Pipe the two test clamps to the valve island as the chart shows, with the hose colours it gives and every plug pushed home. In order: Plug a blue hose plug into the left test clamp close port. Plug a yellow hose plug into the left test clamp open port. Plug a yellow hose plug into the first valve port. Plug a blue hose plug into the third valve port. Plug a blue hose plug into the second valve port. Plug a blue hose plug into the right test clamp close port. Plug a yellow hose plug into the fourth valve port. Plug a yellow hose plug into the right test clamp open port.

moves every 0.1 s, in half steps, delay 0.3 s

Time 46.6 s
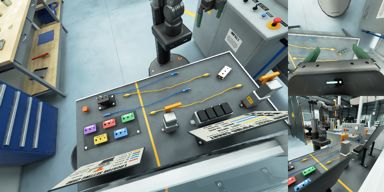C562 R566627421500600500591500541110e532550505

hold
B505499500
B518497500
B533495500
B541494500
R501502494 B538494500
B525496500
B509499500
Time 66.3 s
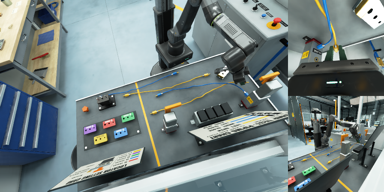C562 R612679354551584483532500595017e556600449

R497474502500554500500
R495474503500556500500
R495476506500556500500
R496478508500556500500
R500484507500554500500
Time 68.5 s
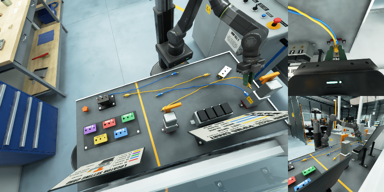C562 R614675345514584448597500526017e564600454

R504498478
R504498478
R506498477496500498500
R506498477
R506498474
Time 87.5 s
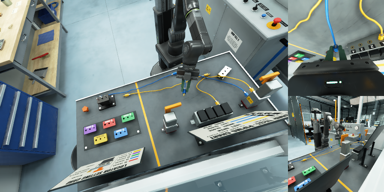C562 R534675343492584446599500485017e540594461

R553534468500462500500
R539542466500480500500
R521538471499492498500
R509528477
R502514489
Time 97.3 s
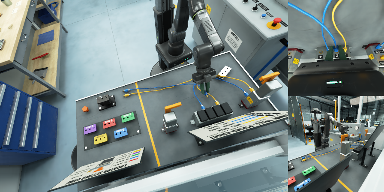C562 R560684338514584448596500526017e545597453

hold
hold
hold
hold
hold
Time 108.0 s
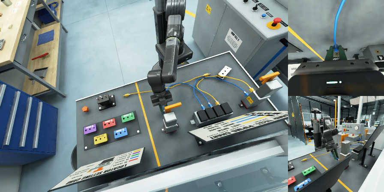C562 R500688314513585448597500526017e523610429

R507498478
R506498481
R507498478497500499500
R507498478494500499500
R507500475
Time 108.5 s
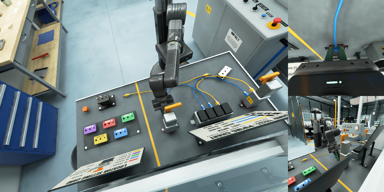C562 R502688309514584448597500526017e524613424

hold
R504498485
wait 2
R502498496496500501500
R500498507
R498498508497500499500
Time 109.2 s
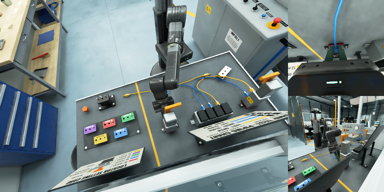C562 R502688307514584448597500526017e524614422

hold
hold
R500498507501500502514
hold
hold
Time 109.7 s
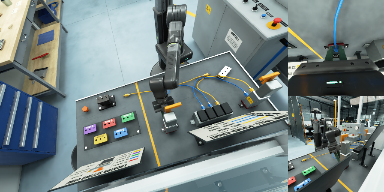C562 R502688308514583447597500526017e524613424

hold
hold
hold
R500488510
R497470524
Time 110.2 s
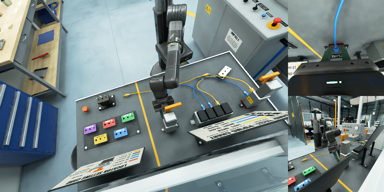C562 R502688308514584447597501526031e524613424

R499452544499496498500
R508442565500486500500
R529444577500472500500
R552456583500458500500
R571474582502448499500
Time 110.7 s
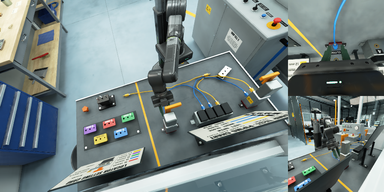C562 R503678319518584448594501533031e524607433

R584486580502444499500
R588494578500442500500
R590496579500442500500
R589498580503444501500
R588500578503444501500
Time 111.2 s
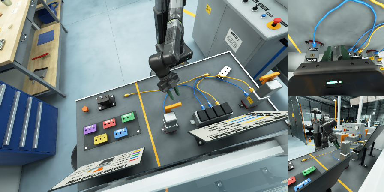C562 R521673339538584461571501570031e527598448

R588502578500442500500
R586508579500442500500
R586514579502444499500
R582522577502444499500
R573526571502450499500
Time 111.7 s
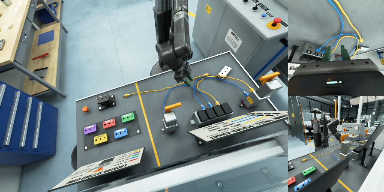C562 R546674362553584488520501598031e533595456

R562528559502462499500
R549528547500476500500
R538522534500488500500
R523514523
R510506510
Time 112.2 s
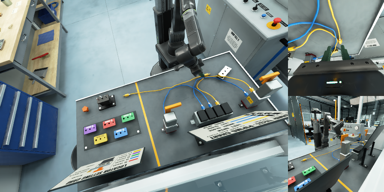C562 R563681377554584507486500599031e537594459

R502500503
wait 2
R515510507500498500500
R528522512500494500500
R526532514500494500500
R517534508500496500500
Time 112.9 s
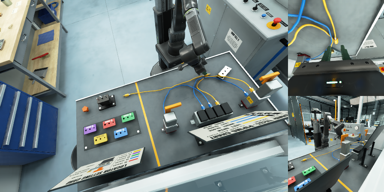C562 R566683380554584508484500599031e539594460

R508530504
R502522503
R501510504
R499502506
R497500514
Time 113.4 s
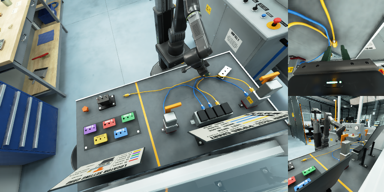C562 R571692382554584511480500598031e540595457

R496498522
R495498528
R495500525
hold
hold
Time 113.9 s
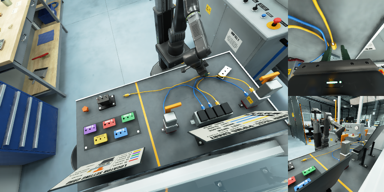C562 R571692386554584511481500598031e540594460

hold
hold
R496502498500490500500
R493504493500480500500
R490506490500478500500
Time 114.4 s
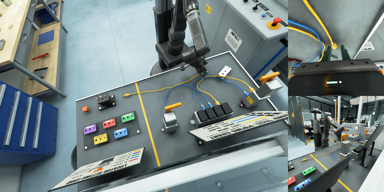C562 R570693388554584511480500598031e539593461

R490506492500480500500
R495504496498486501500
hold
R499498503500500500500
R499498503500500500469
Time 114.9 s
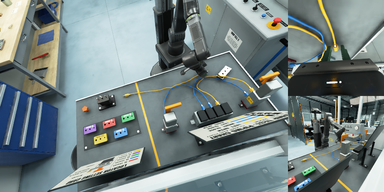C562 R568694386551584519464500593031e540596454

R501498502500500500500
hold
hold
hold
hold
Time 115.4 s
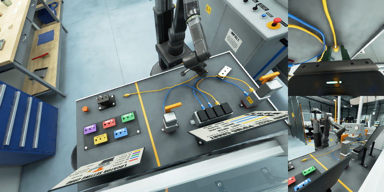C562 R568694386551584520463500593018e540596454

R496478498
R493454493500504500500
R490440485500518500500
R486436473500532500500
R482444464500544500500
R477458455500552500500
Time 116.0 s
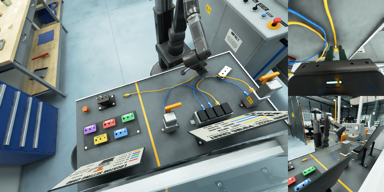C562 R567686384552584517469500595017e539595458

R470470450498556501500
R468480447498556501500
R467486445500554500500
R466492443500554500500
R465498442498554501500
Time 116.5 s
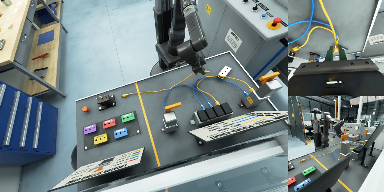C562 R561676372554584494512500599017e537593464

R463500443498556501500
R463502443498556501500
R464504444498554501500
R467508445500554500500
R467512445501556502500
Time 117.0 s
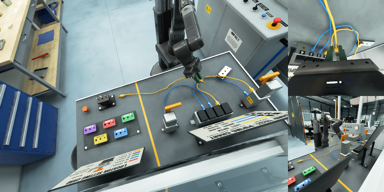C562 R550675354541584465565500576017e536593462

R469516444499556503500
R476522444498552501500
R484532445498536501500
R494540448498518501500
R501538463500508500500
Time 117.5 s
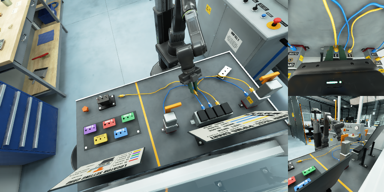C562 R542678340521585451592500538017e538596454

R506528477
R505512489
hold
R499498503
hold
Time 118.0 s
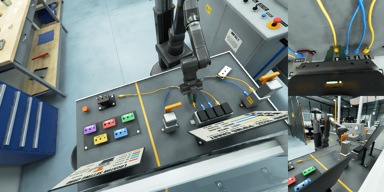C562 R541687329514585449597500525017e540600444

R500498500
R503498491
R505498479
R506500474
R507498475
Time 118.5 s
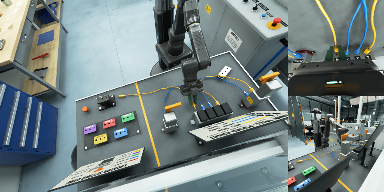C562 R541687327514585449597500526017e540601443

R507496478
R505498479498500501500
R505498479497500499500
R507500475494500499500
R506500477
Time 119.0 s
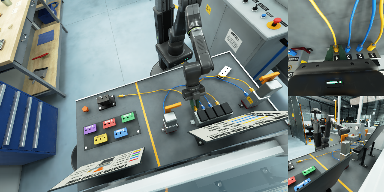C562 R543687320514585449597500526017e541604437

R506500474
R505500479
hold
hold
R501500494496500501500
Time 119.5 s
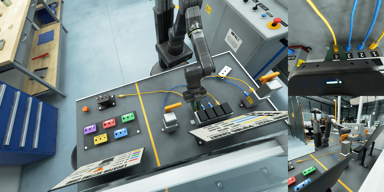C562 R544687319514585449597500526017e541605435

R499500506498500501500
R498498508500500500500
hold
R500498507
hold
R500498507500500500514
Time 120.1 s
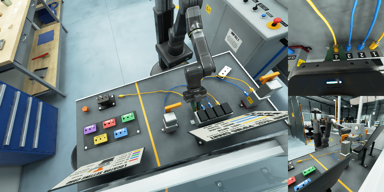C562 R544687319514585449597500526017e541605436

hold
hold
R498498508503500501500
hold
hold
R501498504
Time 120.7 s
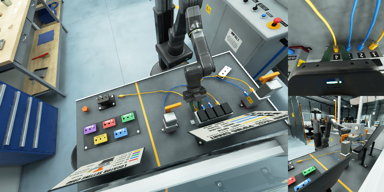C562 R543687320513585449597500526031e541604436

R499482516
R490464528
R476450543500504500500
R459442553500512500500
R433450551500530500500
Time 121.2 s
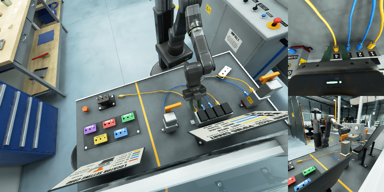C562 R542682324513585449597500525031e541602440

R408464543500544500500
R396480535498550501500
R391490529498554501500
R390498524500554500500
R389500523500554500500
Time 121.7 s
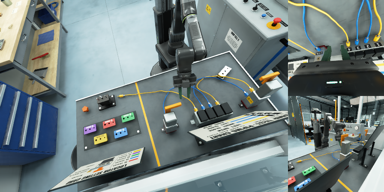C562 R519672335495585447600500490031e536596453

R389500525498554501500
R389500525499554503500
R390500524499554503500
R390500524499554503500
R390500527498554501500
